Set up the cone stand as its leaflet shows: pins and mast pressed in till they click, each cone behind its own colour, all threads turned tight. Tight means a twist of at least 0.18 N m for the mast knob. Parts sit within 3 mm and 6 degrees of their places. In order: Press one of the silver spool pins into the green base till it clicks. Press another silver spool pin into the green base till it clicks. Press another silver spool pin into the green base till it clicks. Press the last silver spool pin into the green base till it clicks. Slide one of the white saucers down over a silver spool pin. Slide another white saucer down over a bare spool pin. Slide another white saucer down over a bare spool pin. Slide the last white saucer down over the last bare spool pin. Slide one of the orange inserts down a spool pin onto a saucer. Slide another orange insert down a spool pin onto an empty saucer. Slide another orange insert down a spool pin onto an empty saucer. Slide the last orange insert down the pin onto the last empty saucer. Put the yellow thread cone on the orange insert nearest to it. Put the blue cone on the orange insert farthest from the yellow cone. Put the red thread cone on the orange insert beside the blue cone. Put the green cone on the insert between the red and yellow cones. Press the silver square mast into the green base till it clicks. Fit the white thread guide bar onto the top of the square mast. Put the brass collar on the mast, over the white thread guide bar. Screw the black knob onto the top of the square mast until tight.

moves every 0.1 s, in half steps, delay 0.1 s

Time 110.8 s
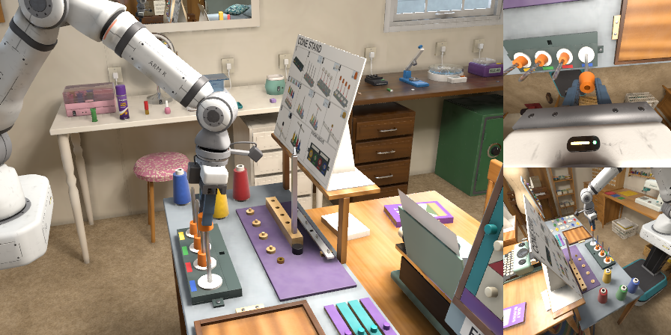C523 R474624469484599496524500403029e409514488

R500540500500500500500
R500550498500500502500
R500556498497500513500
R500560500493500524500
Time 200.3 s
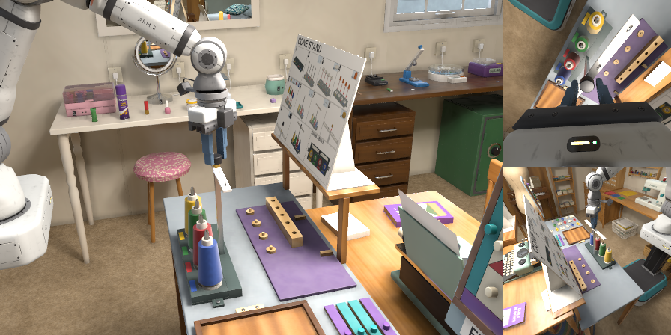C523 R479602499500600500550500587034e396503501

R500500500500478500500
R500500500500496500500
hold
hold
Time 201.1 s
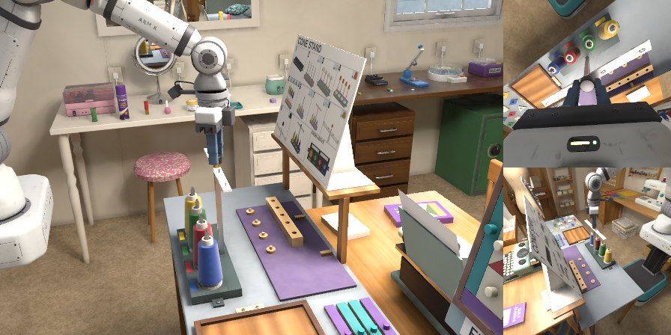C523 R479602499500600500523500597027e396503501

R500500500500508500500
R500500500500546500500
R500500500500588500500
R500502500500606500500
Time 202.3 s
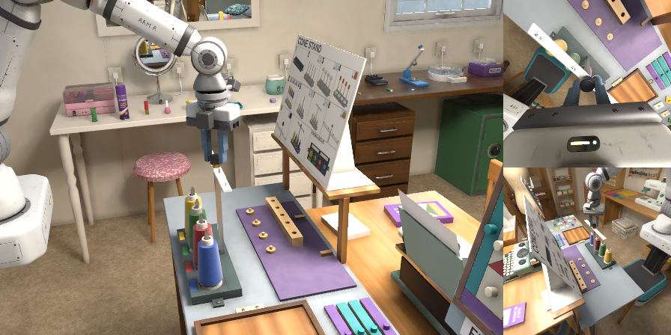C523 R479602499500600500584500446026e396504501

R502502502500612498500
R502502502500612498500
R502502500500610498500
R502502500498610498500
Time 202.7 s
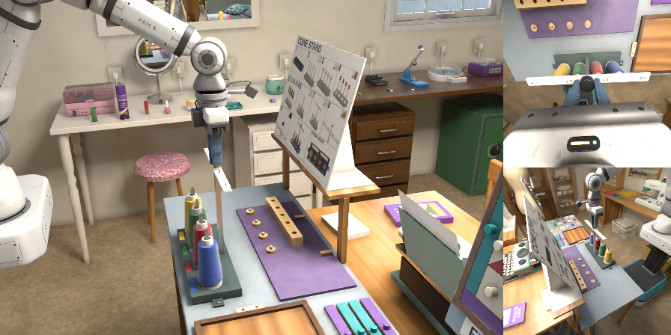C523 R479602499500600500516500401026e396504501

R502502500498612500500
R502502500498612500500
R502502500498612500500
R502502500498612500500
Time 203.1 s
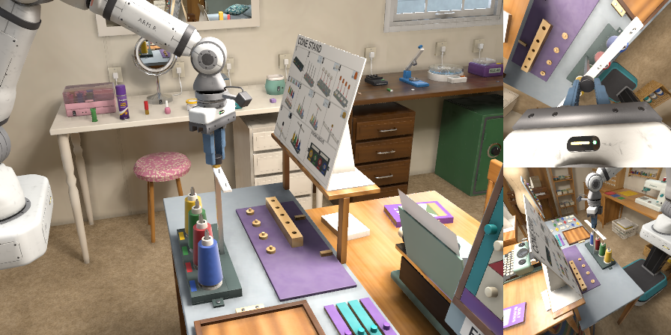C523 R479602499500600500438500422026e396504501

R502502498498610500500
R502502498498610500500
R502502498498612500500
R502502498498612500500
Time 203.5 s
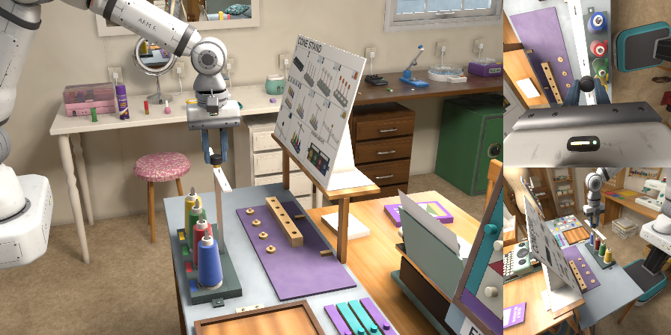C523 R479603499500600500400500493026e396504501

R500502498498612500500
R500502498498612500500
R500502498498610500500
R500502498498610500500
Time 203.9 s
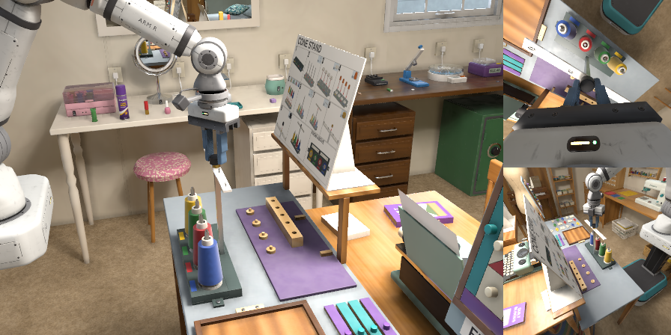C523 R479603499500600500428500570026e396504501

R500502498500604500500
R500502500500566500500
hold
hold
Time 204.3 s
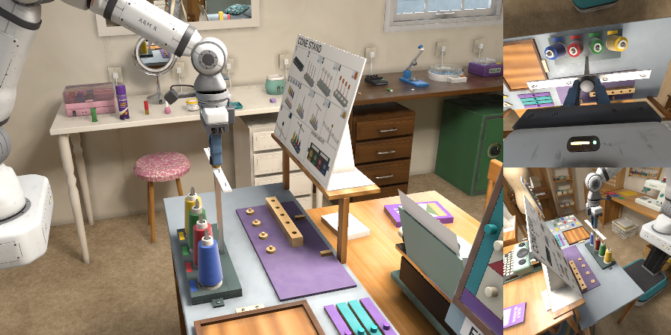C523 R479603499500600500480500598026e396504501

R500502500500500500500
hold
hold
R500502500500498500510
R500502500500498500508
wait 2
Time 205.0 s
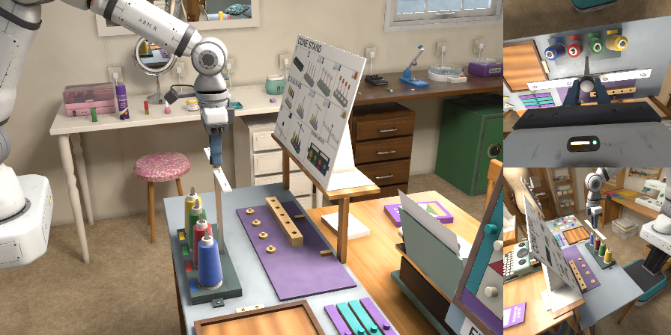C523 R479603499500600500481500598032e397504501

R498498500500492500500
R498498500500454500500
R500498500500412500500
R500500500500392500500
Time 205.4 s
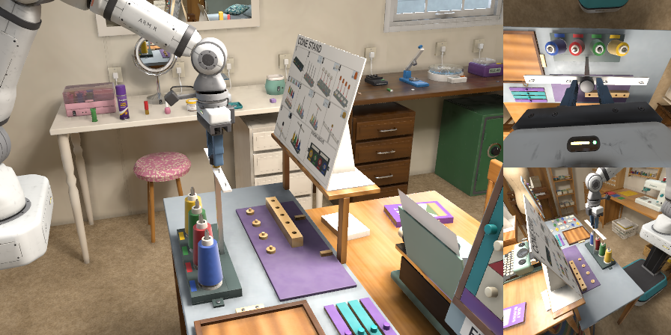C523 R479603499500600500458500591034e396504501

R500500498500388500500
R500500498500388500500
R500500500500390500500
R500500500500390500500
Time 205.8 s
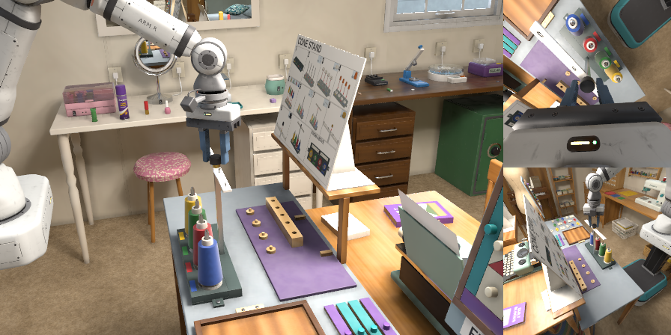C523 R479603499500600499405500530034e396504501

R500498500500388502500
R500498500500388502500
R500500500502390500500
R500500500502390500500
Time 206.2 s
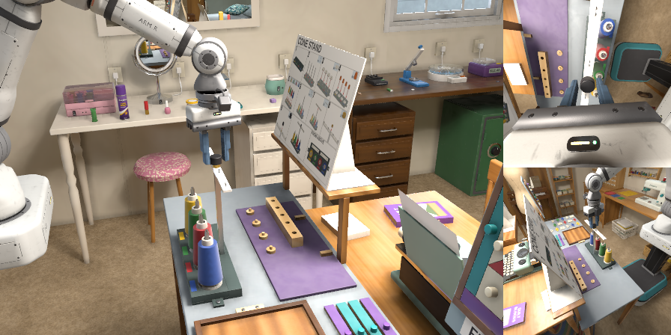C523 R479603499500600499414500449034e397504501

R500500500500388500500
R500500500500388500500
R498500500500388500500
R498498498500390500500
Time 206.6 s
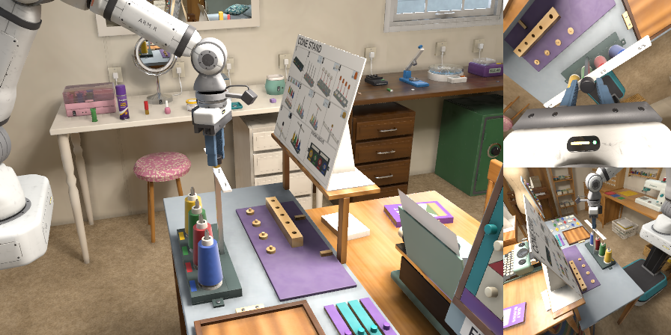C523 R479603499500600500490500400034e396503501

R500500500500390500500
R502500500500388500500
R500500500500388500500
R498500500500390500500
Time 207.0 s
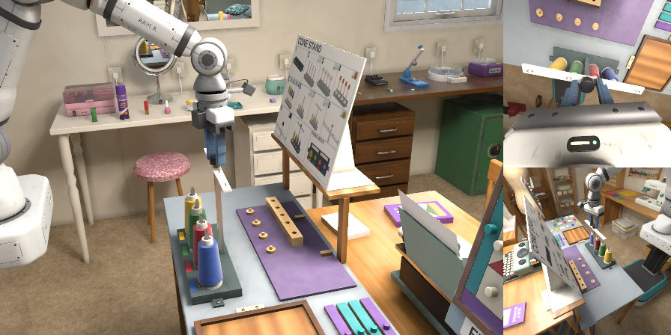C523 R479603499500600500559500419034e396503501

R500500500500390500500
R500498500500388500500
R500498500500388500500
R500500500500388500500
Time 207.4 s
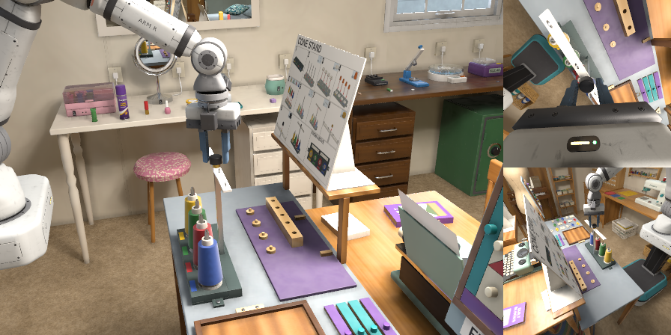C523 R479603499500600500599500490034e396503501

R500500500500388500500
R500500500500390500500
R500498500500390500500
R500500500500388500500
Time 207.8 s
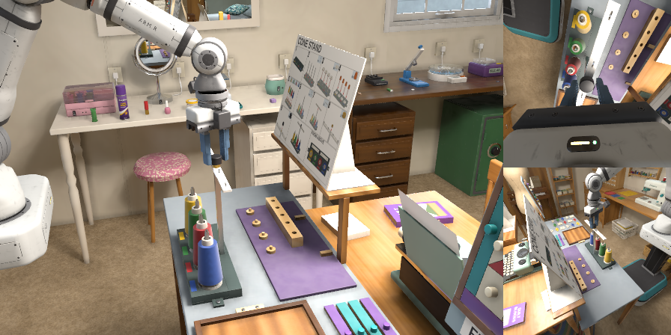C523 R479603499500600500574500567034e396504501

R500500500500396500500
R498500500500436500500
R498498500500476500500
hold
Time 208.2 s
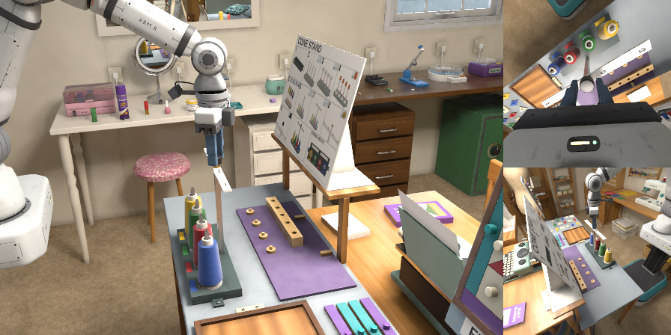C523 R479603499500600499523501597034e396503501

hold
R500500500500502500466
hold
hold
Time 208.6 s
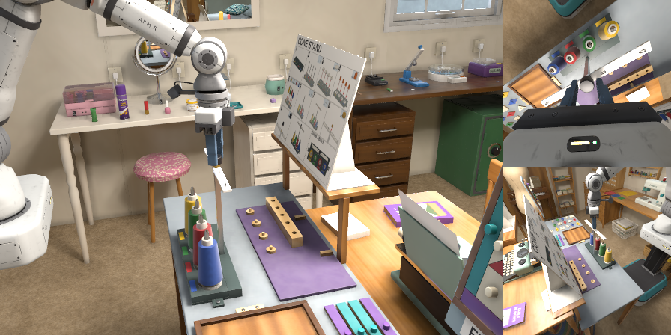C523 R479602499500600499523501597033e396503501

hold
R500500500
hold
R500500500500508500500
R500502500500546500500
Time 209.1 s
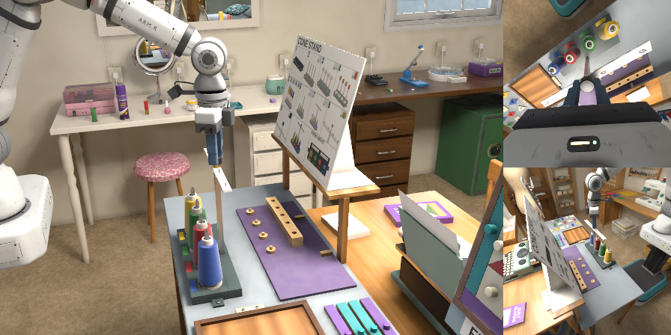C523 R479603499500600499523501597027e396503501

R500502500500588500500
R500502500500608500500
R500502500500612500500
R500502500500612500500
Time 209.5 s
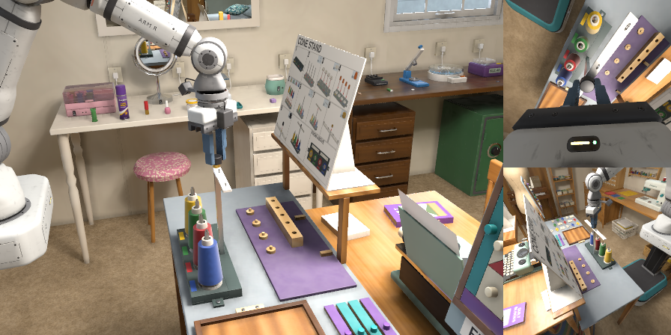C523 R479603499500600500570500571027e396504501

R500502500500612498500
R500502500498612500500
R502502500498612500500
R500502500500610500500
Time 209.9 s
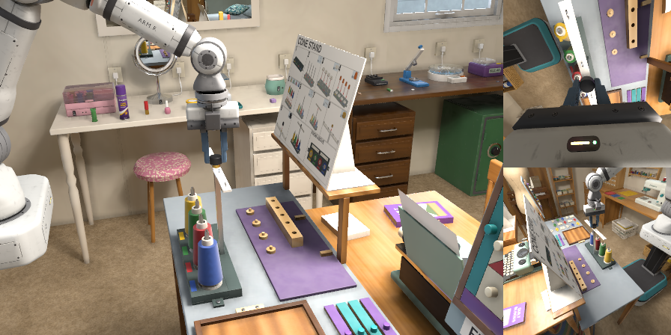C523 R479603499500600500600500496027e396504501

R500502500500610498500
R500502500498612500500
R502502500498612500500
R500502500500612498500
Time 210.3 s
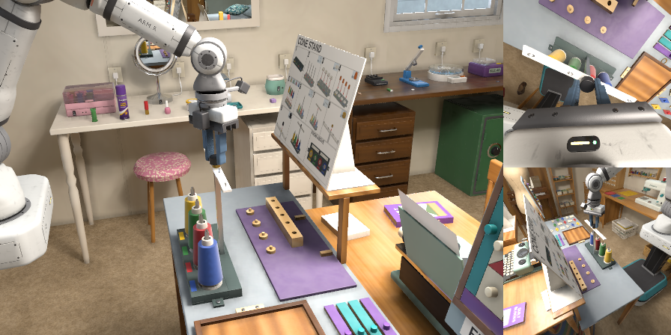C523 R479603499500600500564500423027e396504501

R500502500500612498500
R502502500498610500500
R502502500498610500500
R500502500498612500500
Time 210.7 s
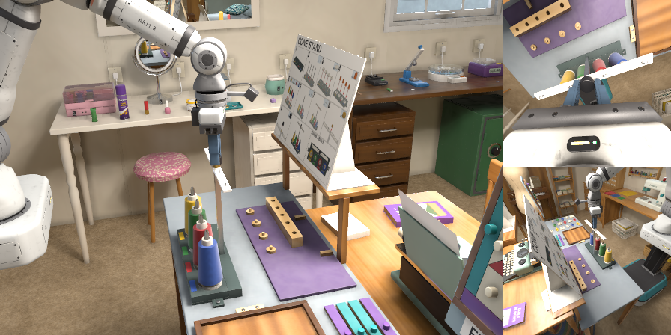C523 R479603499500600500486500401027e396504501

R500502500498612500500
R500502500498612500500
R500502500498612500500
R500502500498610500500
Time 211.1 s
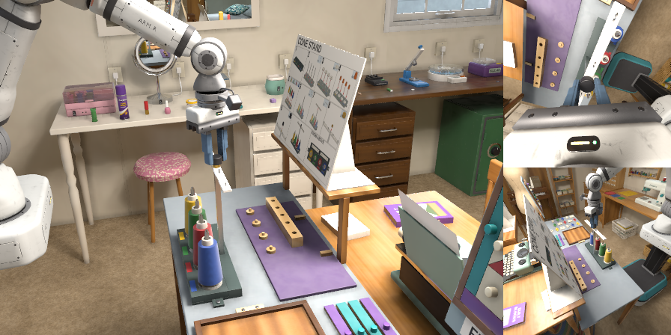C523 R479603499500600500417500445027e396504501

R500502500498610500500
R500502500498612500500
R500502500500612500500
R500502500500612500500
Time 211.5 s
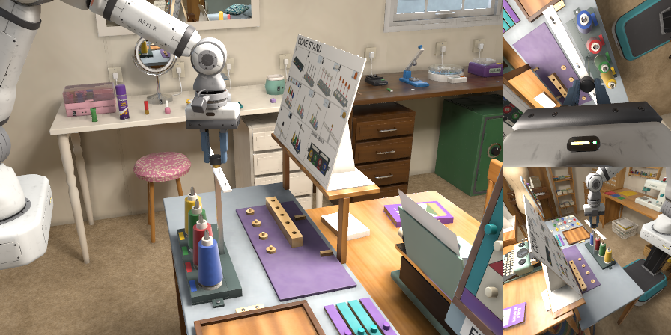C523 R479603499500600500403500524027e396504501

R500502500500612500500
R500502500500610500500
R500502500500604500500
R500502500500566500500
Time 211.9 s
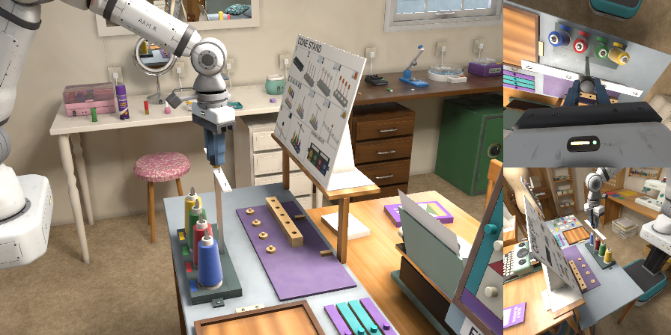C523 R479603499500600500453500588027e396504501

hold
hold
R500502500500500500500
hold
hold
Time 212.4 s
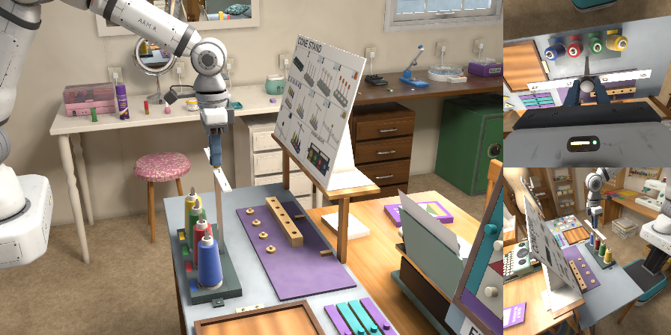C523 R479603499500600500481500598027e396504501

R500502500500498500510
R500502500500498500507
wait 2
R500500500500492500500
R500500500500456500500
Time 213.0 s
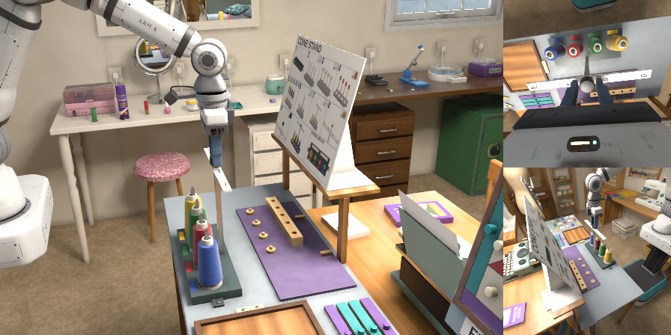C523 R479603499500600500481500598034e396504501

R500500500500416500500
R500498500500396500500
R500498500500392500500
R500498500500392500500
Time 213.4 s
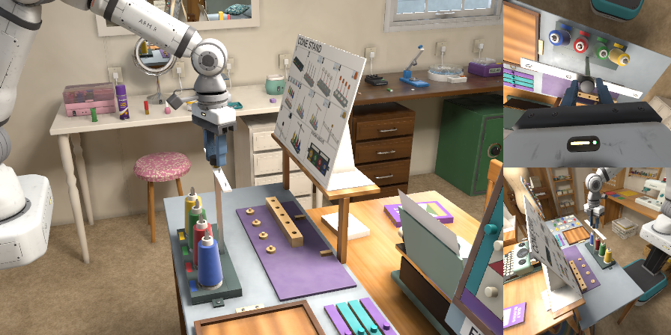C523 R479603499500600500434500575034e397504501

R500500500500394500500
R500500500500394500500
R500500500500394502500
R500498498500394502500
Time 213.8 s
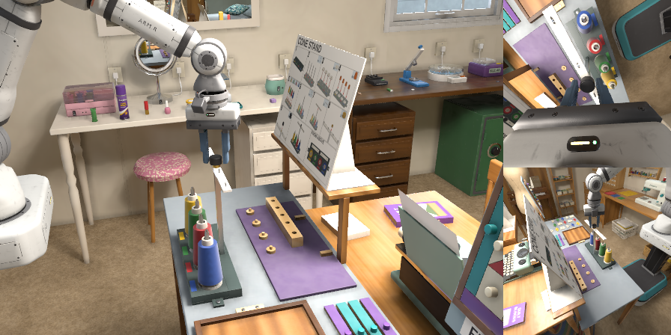C523 R479603499500600499400500505034e396504501

R500498498500392500500
R498498500502392500500
R498500500500394500500
R500500500500394500500
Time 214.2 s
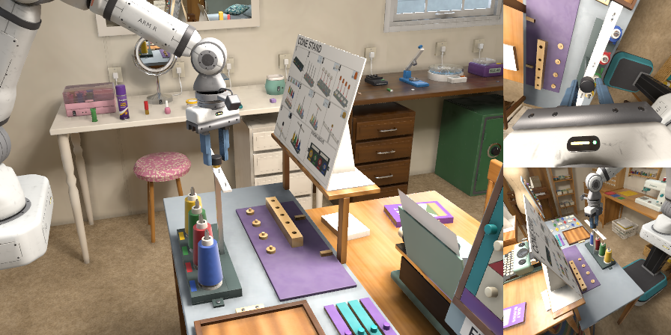C523 R479603499500600500428500431034e396503501

R500500500500400500500
R500500500500438500500
R500500500500478500500
hold
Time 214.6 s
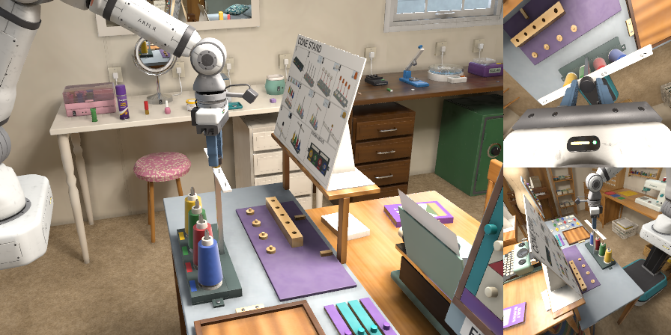C523 R479603499501600500485500401034e396503501

hold
R500500500500500500466
hold
hold
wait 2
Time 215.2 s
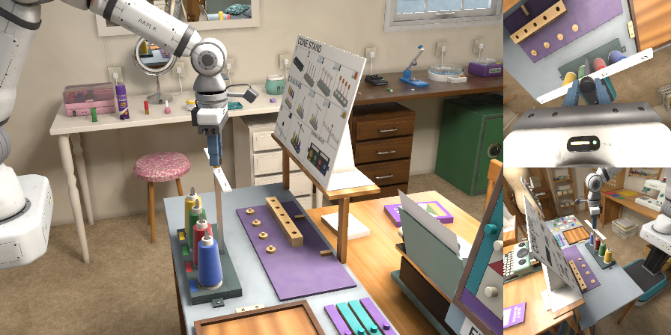C523 R479603499500600500487500401027e396503501

hold
R500500500500508500500
R500500500500548500500
R500502500500588500500
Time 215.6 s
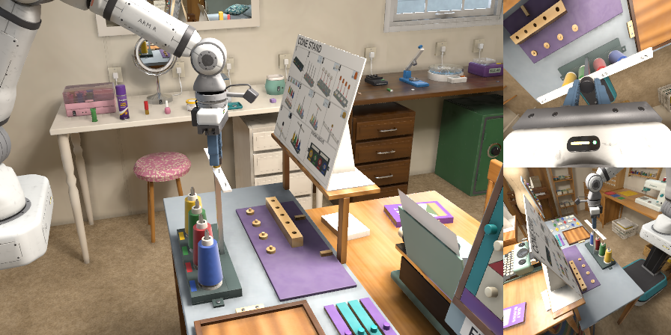C523 R479603499500600500485500401027e396503501

R500504500500606500500
R500506500500610500500
R500506500500612500500
R500508500500608500500
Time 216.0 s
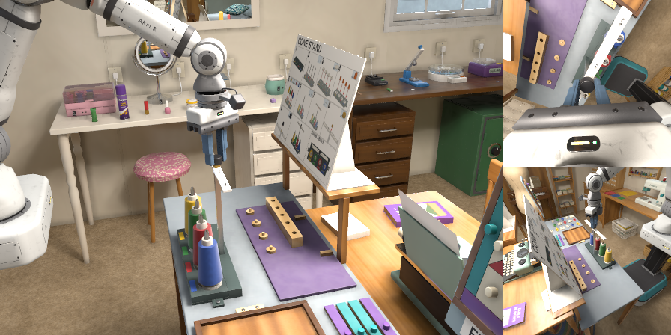C523 R479603499500600500423500437027e397504501

R500508500500592500500
R500508500500578500500
R500508500500570500500
R500510502500566500500
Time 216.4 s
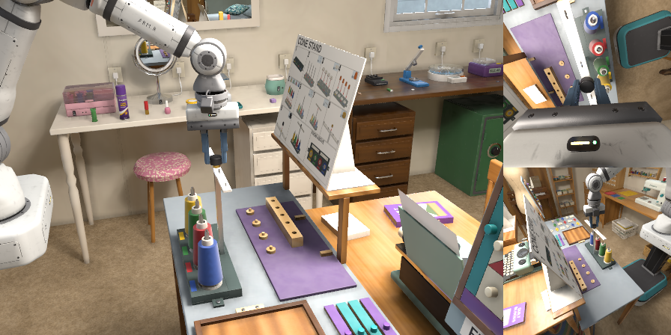C523 R479603499500600500400500502027e396504501

R500510502500556500500
R500510500500546500500
R500510500500540500500
R500510500500540502500
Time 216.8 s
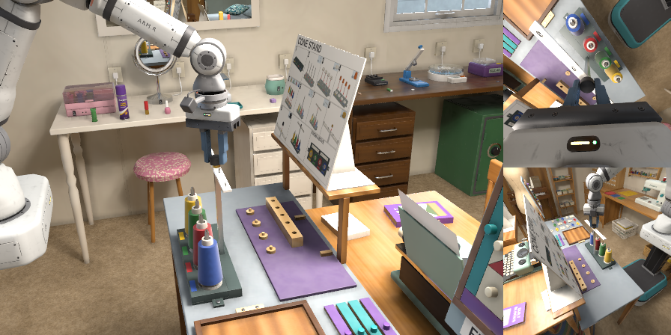C523 R479603499501600500410501543027e396504501

R500510500500540502500
R502510502500540500500
R502510502500542500500
R500510500500542500500
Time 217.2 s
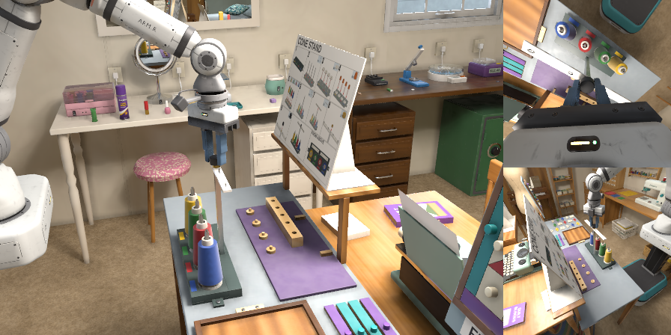C523 R479603499500600500426500567027e397504501

R500510500500542500500
R500510500500542500500
R500512500500542502500
R500512500500542502500
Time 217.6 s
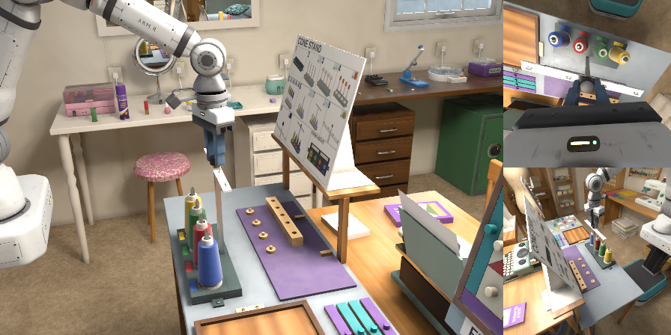C523 R479603499501600500449501586026e396504501

R500512500500542502500
R500512500500540500500
R500512500500526500500
hold
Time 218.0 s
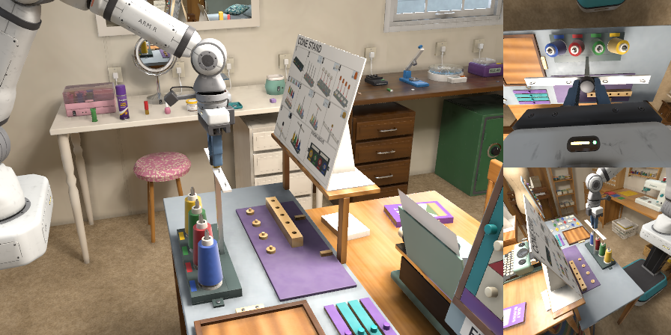C523 R479603499501600499474501597027e397504501

R500512500500502502500
hold
hold
R500512500500500502510
R500512500500500502508
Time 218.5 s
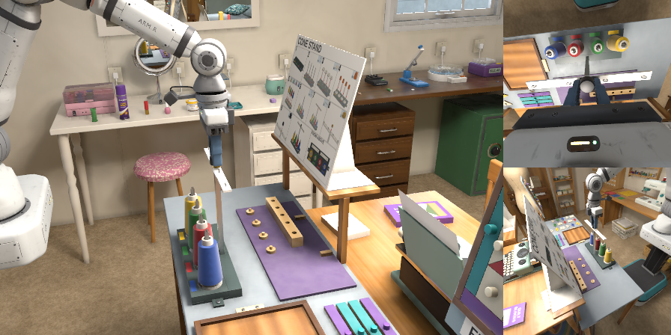C523 R479603499501600499478501598026e397504501

hold
hold
R498496498500490500500
R500496500500470500500
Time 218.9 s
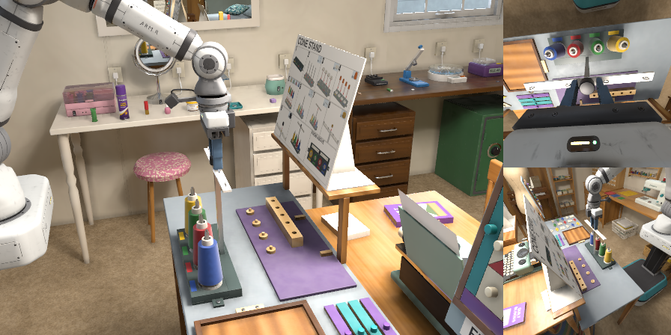C523 R479605499500600500477500597034e397504501

R500496500500456500500
R500496500500452500500
R500496500502452500500
R500496500502454500500
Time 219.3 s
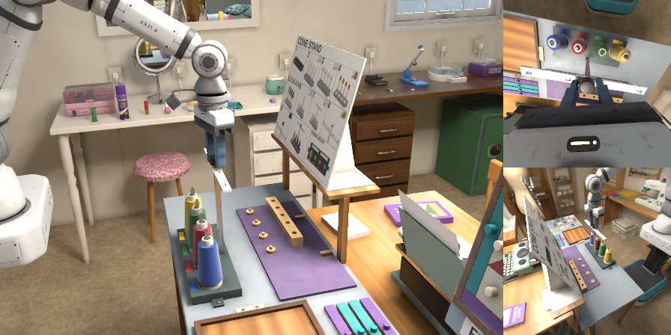C523 R479604499500600499448500585034e397504501

R500496500500454500500
R498496500500452500500
R500498500500462500500
hold
